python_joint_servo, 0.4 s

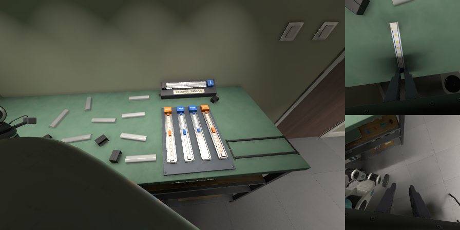R joints 113 102 -96 135 -82 104 30, 259 -400 153, 0 0 -100, 8 -100 0, 38. L joints 77 137 -105 115 93 -84 10, 11 543 23, -28 -19 -94, 57 -82 0, 11. Torso joints 388. Base. Head 30 46. Camera 140 40 498, 60 35 -72, 50 -87 0
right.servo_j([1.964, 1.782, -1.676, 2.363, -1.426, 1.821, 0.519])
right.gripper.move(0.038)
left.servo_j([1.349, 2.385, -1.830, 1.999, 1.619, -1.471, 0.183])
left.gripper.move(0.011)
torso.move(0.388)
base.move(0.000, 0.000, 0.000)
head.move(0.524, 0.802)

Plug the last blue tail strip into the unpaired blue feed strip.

right.servo_j([1.965, 1.781, -1.673, 2.361, -1.423, 1.824, 0.519])
left.servo_j([1.343, 2.407, -1.769, 2.017, 1.643, -1.524, 0.182])
left.gripper.move(0.000)
torso.move(0.387)
